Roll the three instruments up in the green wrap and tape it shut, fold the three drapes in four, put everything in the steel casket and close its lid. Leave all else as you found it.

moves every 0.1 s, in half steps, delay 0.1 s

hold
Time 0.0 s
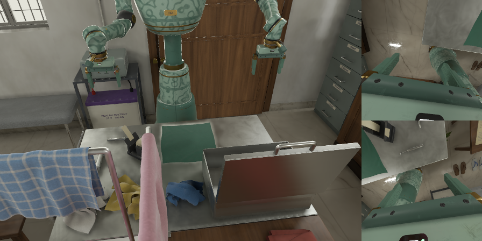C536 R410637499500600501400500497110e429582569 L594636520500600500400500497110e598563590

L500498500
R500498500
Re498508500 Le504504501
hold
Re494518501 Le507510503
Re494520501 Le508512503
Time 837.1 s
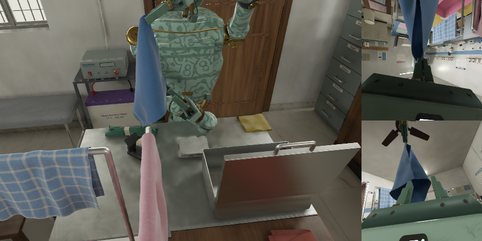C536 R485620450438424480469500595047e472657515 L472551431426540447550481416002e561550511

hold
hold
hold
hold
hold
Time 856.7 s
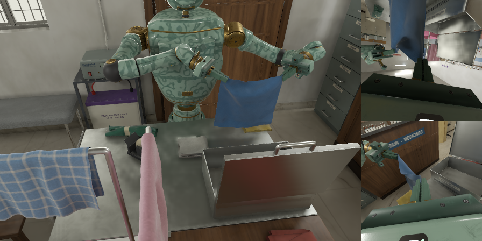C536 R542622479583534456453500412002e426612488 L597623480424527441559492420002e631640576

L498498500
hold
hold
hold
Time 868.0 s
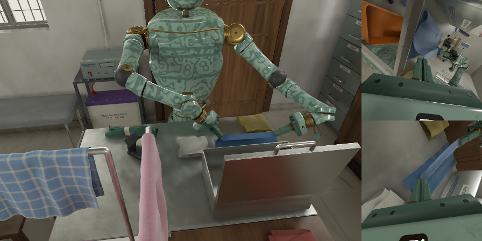C536 R538687468567574495571435474002e437618487 L598687470412548498454414481002e616651535

R501468490514524496500 L501468490519482505500
R503468490514524496500 L501468490519482505500
R501470490516524496500 L501468490521482503500
R500470488516524496500 L500470488521482503500
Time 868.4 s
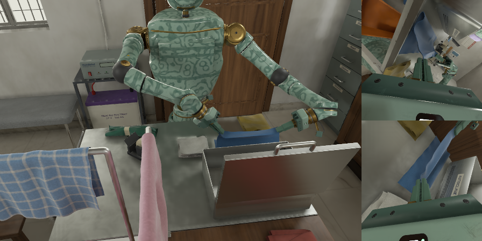C536 R538680465568573490561437453002e436613486 L599679467411546493461418459002e618649537

R500472484515524494500 L500472484519482505500
R501476482513526494500 L501474482519480507500
R503476479513526494500 L501476480519480507500
R503478479515524492500e502486500 L501478480518480510500
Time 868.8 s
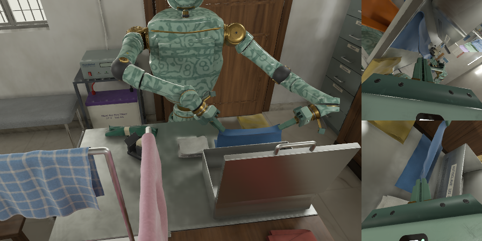C536 R538674462568572486550440437002e435609486 L599674464411544489469423444002e620646537

R501478478515524492500e502486500 L501478480518480510500
R501478478515526494500e502490500 L501478478519480507500
R501476480515526494500 L501478478519480507500
R501476480513526494500 L501478480520480509500
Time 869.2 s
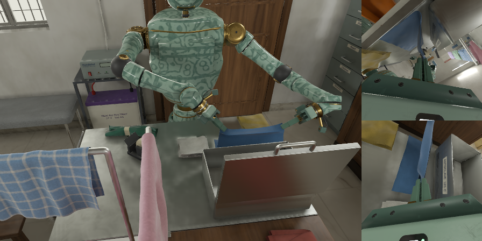C536 R539669457569570481531447421002e436607486 L599669458411541481485432428002e621645536

R501478478513526494500 L501476480520480509500e499500496
R501478478515524492500 L501476480519480507500
R501478478515524492500 L501478478517482508500
R501480478513522494500 L502480475515482508500
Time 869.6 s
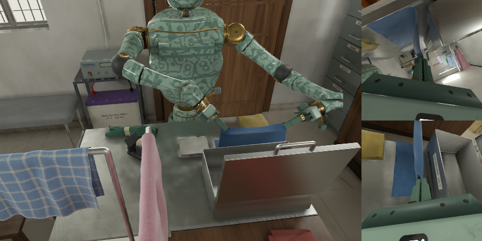C536 R539664452568569475513456411002e436605486 L599664454412539474500444417002e621644535

R501492467502506500500 L503494467502492502500
R502506457490490503500 L506508459487502496500
R503514453485482506500 L503514453481508493500
R504516457483480507500 L504514457480508491500
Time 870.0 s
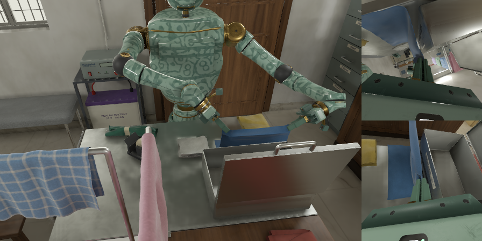C536 R540663445568569473508458410002e438606486 L600663446412537469506445416002e619642529

R501518478483478507500 L501516478480512491500
R498522500485476506500 L498522500480516489500
R497526508485474506500 L499526510480518489500
R497524510485476506500 L499524510482516488500
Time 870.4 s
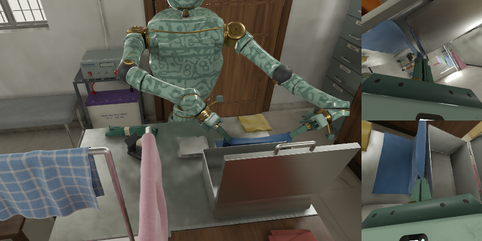C536 R540667439568569477525448418002e441613486 L600667441412538472495434426002e613639519

R499514506491486505500 L499516506489510494500
R499504504
hold
hold
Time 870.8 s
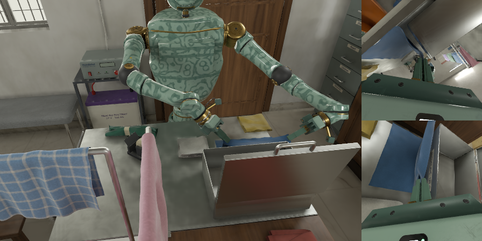C536 R540671441568570480535444425002e441617487 L600671442412540475486428432002e612638517

R500498500
hold
hold
hold
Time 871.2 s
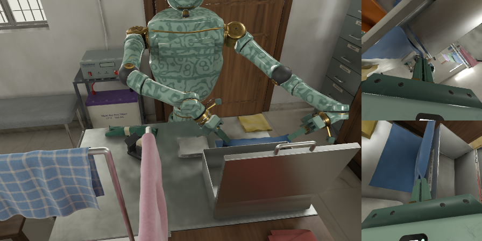C536 R540671440568570480535444425002e441617487 L600671442412540475486428432002e612638517

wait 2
R498506516494490501500e494498499 L498506516493508495500
R497512533488482504500 L496512531487514494500
R497514537488478504500 L497516537485518494500
R497516537488478504500 L498516539485518494500
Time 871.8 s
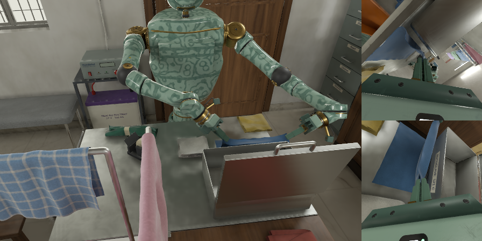C536 R540673445569570482542440432002e440616487 L600673446412542479479424438002e613640520

R497520537486476504500 L497520537483520492500
R498524539485474506500 L497522537481522493500
R497524537485474506500 L497524537483522492500
R497524537484474504500 L497524537481522493500
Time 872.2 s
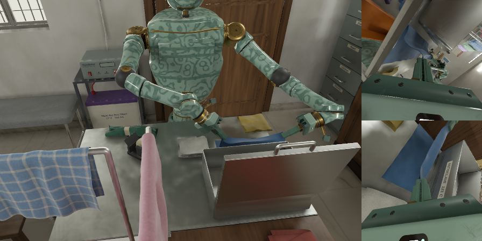C536 R539678453569571487556436448002e437620487 L599678454411544487466418453002e614644525

R499526535484474504500 L497526537481522493500
R499526535485476506500 L499526535481520495500
R497528535485474508500 L499526535481520497500
R497528533485474506500 L497528535481520497500
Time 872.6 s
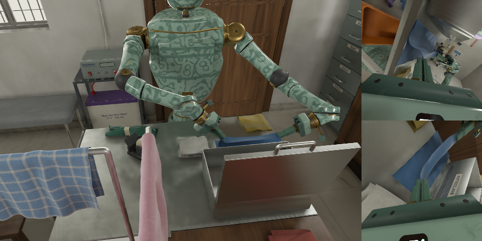C536 R539683460568573492567434467002e436623488 L599683462412547493457415471002e615647529

R499526533486476504500 L497526533481520497500
R496524531488480504500e500506502 L498524529483520496500
R496524529488480504500 L498524529484518498500
R498522527488480504500 L498522529486516498500
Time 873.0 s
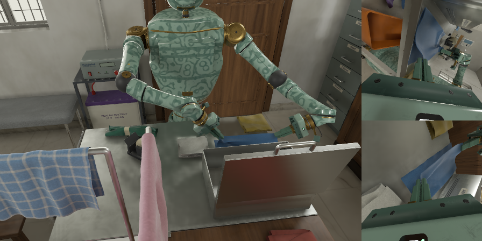C536 R538689467567575496574434486002e436626489 L598689468412548500452413490002e614650532

R499514518 L499514518492510497500
R499504506498496500500
L500500500500502500500
hold
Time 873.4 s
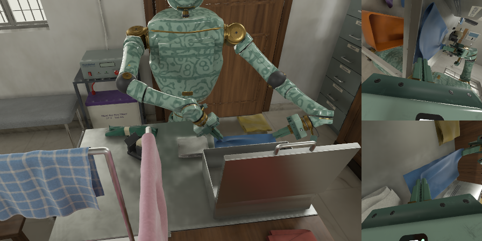C536 R538692470566575498575434495002e436627489 L598692472413549502451413498002e614652534

hold
R500498502
hold
R497500508500498500500 L499500504500498502500
R496502517 L497502507
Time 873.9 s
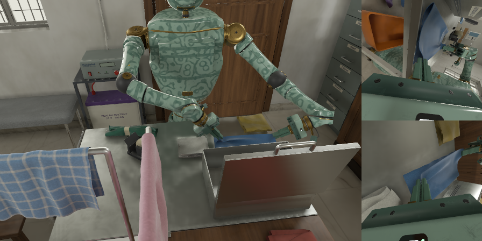C536 R538692470566575498575434495002e436627489 L598692471413549503451413498002e614652533

R495504519498496498500 L497502508499498504500
R495504519498496498510 L497502507499496504510
R498502512500498498506 L499500504500498502506
hold
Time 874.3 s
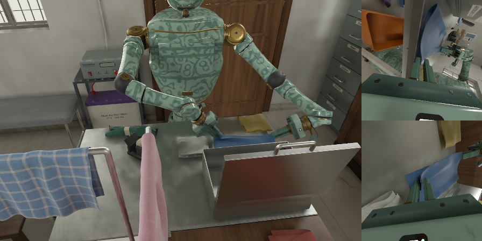C536 R537693473567575499575433497012e434628490 L598693473412547501453412497010e614653536

hold
hold
hold
R498498500500500500507 L500500500500500500507
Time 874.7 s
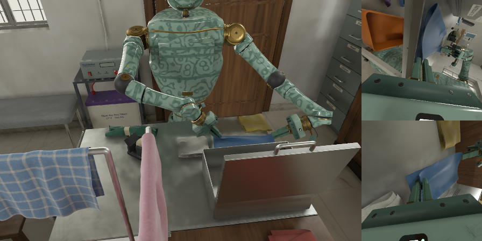C536 R537693474567574499574433497006e434628490 L598692473412547501453412497006e614653536

hold
hold
hold
R498498502 L502498502
R488492502 L512496502
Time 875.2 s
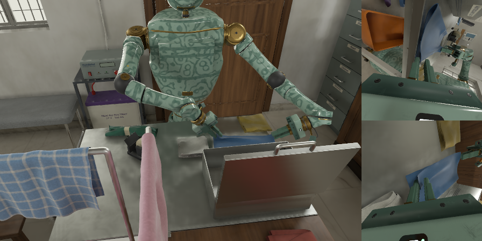C536 R537693474567574499574433497013e434628490 L598693473412547501453412497013e614653535

R474484500 L525494502
R467480499 L531492502
R468480501502500500504 L530492500500500500503
R472476502508510501500 L517488491499500496503
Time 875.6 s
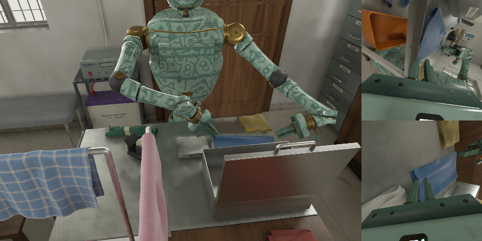C536 R532689474567574499574433497016e429626490 L603691473412547501453412497013e615650533

R474468502514520500504 L502484484499500492495
R472466502516524500500 L495482482499498490500
R472466502516524500503 L493480481499498490497
R474466504518526499500 L495480480499500490500
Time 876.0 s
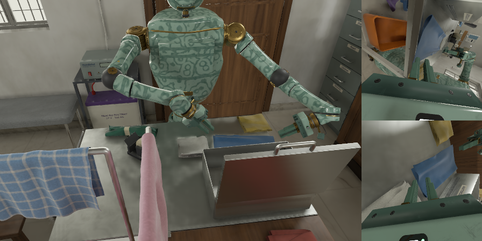C536 R526684474567574497573434482021e422622490 L604689470414551500449414497011e616648532

R474464502518526499503 L493482481499500490500
R466462501518524497500 L485492480499498490500e489508494
R459460498518524495504 L477502479497498492497e483516494
R455458496518524495500e453468513 L471506480497500492500
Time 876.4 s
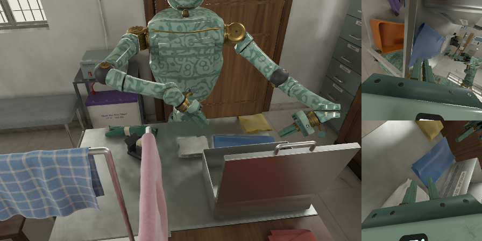C536 R519675474567574494565437457031e415616491 L601686465418558499443418497000e615648530

R455458496518524495503 L471506480499500490500
R455458496518524495500 L471506480499498490500
R455458496518524495503 L473508482499498492500
R453460495519524493500 L482514488499500494500
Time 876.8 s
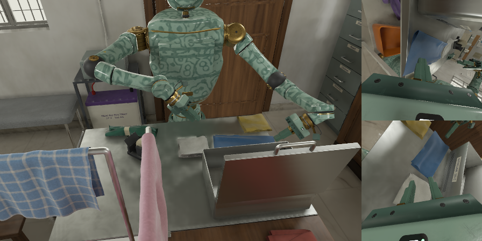C536 R509666473568572490553442438037e404610495 L595688460422563498437422498000e612651529

R450464493519524493503 L492518497
R450466493519526493500 L496520501
R455468496519524493500 L496520501
R471480498511514494500 L496512501
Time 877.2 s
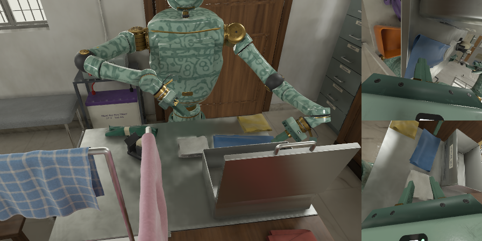C536 R498658471570570487536450421040e394606501 L593692459423564498436423498000e610652528

L498504502
R500500500
hold
hold
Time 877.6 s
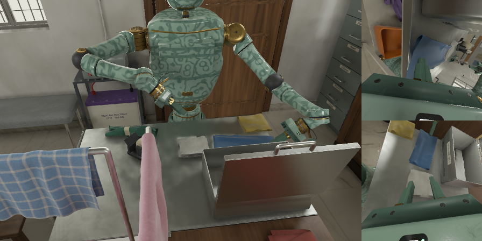C536 R496656471571569487532452418040e390606504 L593693460423564498436423498000e609653528

L500500500
L502502500
L500504500
L500504500
hold
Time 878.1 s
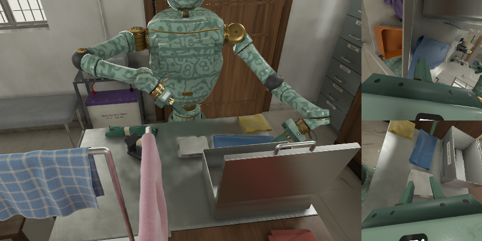C536 R496656471571569487532452418040e391606504 L593694459423564498436423498000e609653528

L502502500
L508502501
L512500500
L516500500
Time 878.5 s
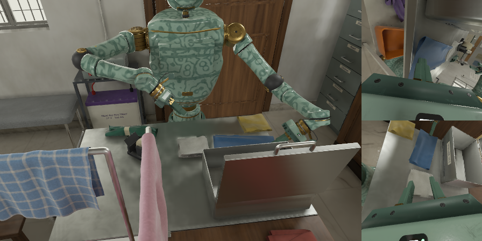C536 R496656471571569487532452418040e391606504 L594694459423564498436423498000e609653527

L516502502
L516502502
L514500500
L508500501
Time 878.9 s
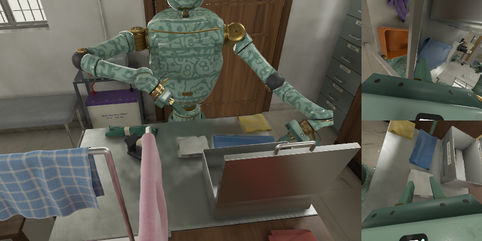C536 R496656471571569487532452418040e391606504 L597695459423564498436423498000e609651525

hold
hold
L500498500
R498498500502500500500 L502496500500500500507
R483494496510506497500 L506486501
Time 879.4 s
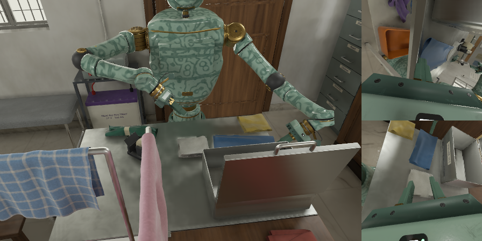C536 R496656471571569487532452418040e391606504 L598695459423564498436423498000e609650525

R467490493517510491500 L512476500500500500508
R460486492521512489500 L514472502
R460488490521512489500 L514472502498498502507
R462490489519512489500 L521484503493490507500
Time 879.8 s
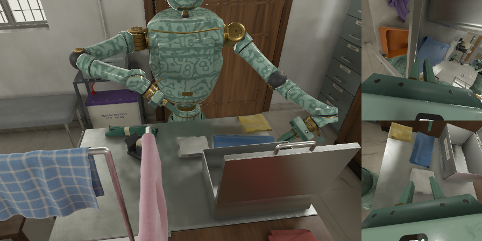C536 R490655469574567490524460412040e386607508 L601691459423564498436423498010e611648525

R465492493517510491500 L529496502488484514508
R465490493515508494500 L533500501486480516500
R463492493513508494500 L533502501486480516507
R463492493513508492500e485498520 L531502504486480516500
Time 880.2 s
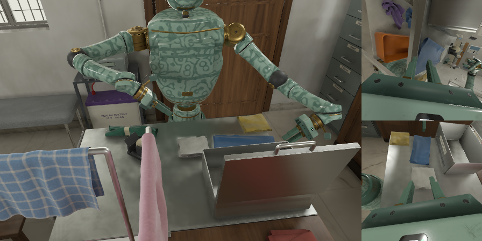C536 R481652467577563492514472405040e381608513 L607689459419556483444417498032e614649529

R462492491515508492500 L531502504486480516506
R464490491513508494500 L523510503490484512500
R464492489511506494500 L512520500493490509506
R462494487511506494500 L508524499495492507500
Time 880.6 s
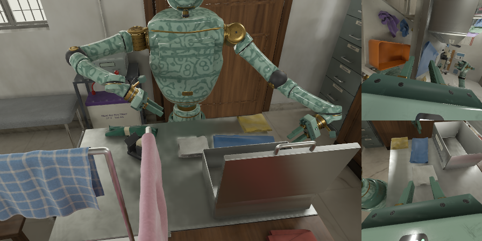C536 R473651465580559494506481402040e378608518 L613691460417545468453412498044e615651533

R464494489509506495500 L506522499495492505500
R477494495506504497500 L504514501
hold
R500500500 L500498500500500500500
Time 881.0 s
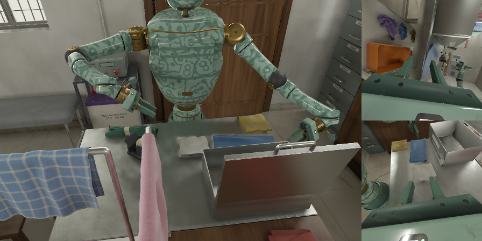C536 R466650463582557494503486401040e375609521 L614695460417541463456410499044e614651531

hold
hold
L500500500
L496492501502502498495
L488476500507508491500
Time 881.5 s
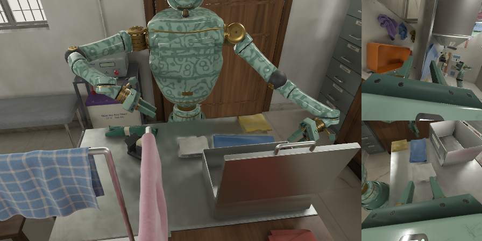C536 R466650463582557494503486401040e375609521 L614695460417541463456410499044e614651531

L482466501508512487495
L478464501510512486500
L472472502510512486495
L460490502508512487500
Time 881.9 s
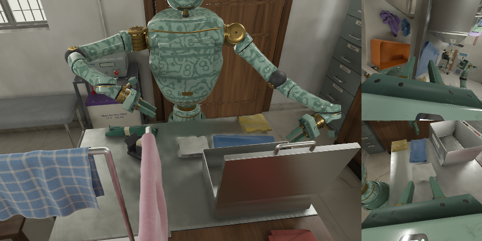C536 R466650463582557494503486401040e376609521 L611689460418550472448414497034e615651534

L452502501508514487495
L449504499508514487500
L447508500508512487495e483514494
L446520502508512487500
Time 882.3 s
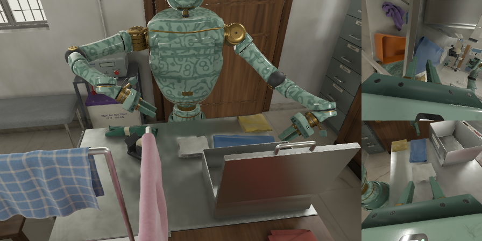C536 R466650463582557494503486401040e376609521 L601688460422560484439421497024e614653534

L456526502506510489495
L478520501
L494514501500500500496
L500514500
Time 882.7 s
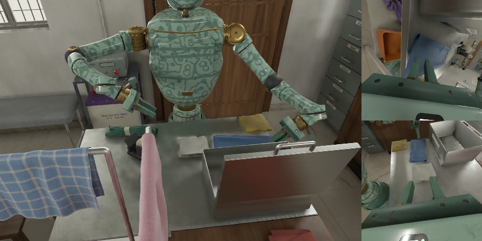C536 R466650463582557494503486401040e376609521 L592693460426567491433426498014e610656533

L500512500500500500497
hold
L500502502500500498497
hold
